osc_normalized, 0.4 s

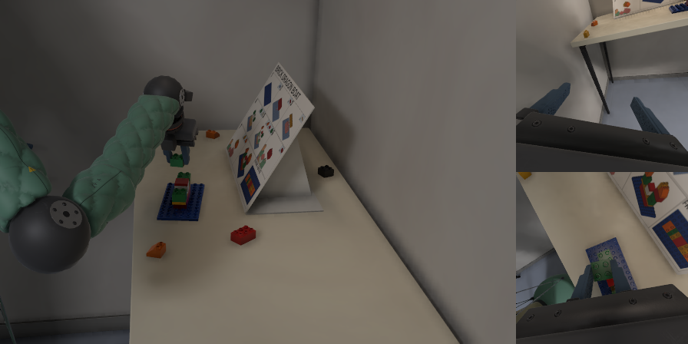R 639 -146 888, 27 39 -88, 82 -58 0, 31. L 327 241 771, 93 0 -37, -18 -88 -44, 110. Base. Camera 188 -1499 1471, 41 82 -40, 90 -43 3

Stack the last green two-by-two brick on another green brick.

[-0.117, -0.367, -0.087, 0.003, -0.004, 0.214, 1.00, 0.000, 0.000, 0.000, 0.000, 0.000, 0.000, -1.00, 0.000, 0.000, 0.000]
